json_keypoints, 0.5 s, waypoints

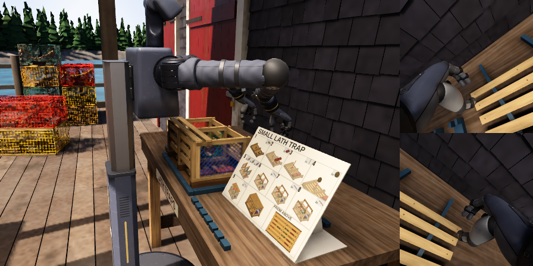R 563 -173 182, -2 0 -100, 100 -3 -2, 33, tips 15 23 125, 24 71 126, 7 70 125, -10 40 66, -21 39 60. L 570 106 185, -5 0 -100, -100 3 5, 33, tips 15 -23 125, 23 -71 126, 6 -71 125, -10 -40 66, -21 -39 59. Base. Camera -240 -1224 545, 36 89 -27, 93 -37 2
{"right": {"points": [565.3, -172.8, 302.2, 536.4, -172.6, 182.7, 589.2, -174.2, 181.6], "thumb": [15.1, 23.0, 124.6], "index": [23.6, 71.1, 125.6], "middle": [6.6, 70.5, 125.1], "ring": [-10.0, 40.0, 66.0], "little": [-21.1, 39.5, 59.7]}, "left": {"points": [576.1, 106.2, 305.1, 543.0, 106.6, 186.6, 596.3, 104.8, 183.8], "thumb": [15.2, -22.7, 124.7], "index": [23.5, -71.2, 125.8], "middle": [6.3, -70.7, 125.1], "ring": [-9.6, -39.8, 65.9], "little": [-21.3, -39.3, 59.3]}, "base": [0.0, 0.0, 0.000]}

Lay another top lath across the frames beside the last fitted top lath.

{"right": {"points": [602.0, -175.0, 183.6, 569.7, -174.6, 65.0, 622.9, -176.4, 62.5], "thumb": [15.0, 22.4, 124.9], "index": [23.5, 71.3, 125.3], "middle": [7.3, 70.1, 125.4], "ring": [-10.1, 40.0, 65.5], "little": [-20.7, 39.5, 59.7]}, "left": {"points": [611.8, 102.5, 183.8, 578.9, 102.9, 65.4, 632.0, 101.0, 62.6], "index": [23.5, -71.3, 125.8], "ring": [-9.6, -39.9, 65.3], "little": [-20.9, -39.5, 59.1]}, "base": [-0.1, 0.0, 0.000]}
